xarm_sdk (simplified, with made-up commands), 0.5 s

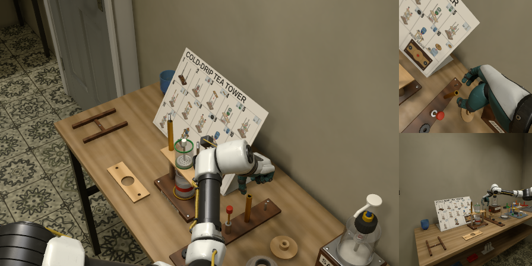R 469 -588 169, 0 0 -100, 80 -60 0, 40, tips 15 19 124, 24 74 125, 6 74 125, -10 40 66, -21 39 59. Base. Camera -412 -498 1148, 74 4 -67, 6 -100 0
arm.set_servo_cartesian([469.4, -587.8, 169.2, 179.9, -0.1, 53.5])
arm.set_gripper_position(355)
arm.move_thumb(15.2, 18.9, 124.1)
arm.move_index(23.9, 74.0, 124.8)
arm.move_middle(5.8, 74.2, 125.2)
arm.move_ring(-10.0, 39.9, 65.9)
arm.move_little(-21.1, 38.6, 59.3)
base.move(0.0, 0.0, 0.0)

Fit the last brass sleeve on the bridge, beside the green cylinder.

arm.set_servo_cartesian([469.0, -588.0, 153.4, 179.8, -0.1, 53.4])
arm.set_gripper_position(356)
arm.move_thumb(15.3, 19.0, 124.1)
arm.move_ring(-10.1, 40.3, 65.2)
arm.move_little(-20.7, 38.6, 59.2)
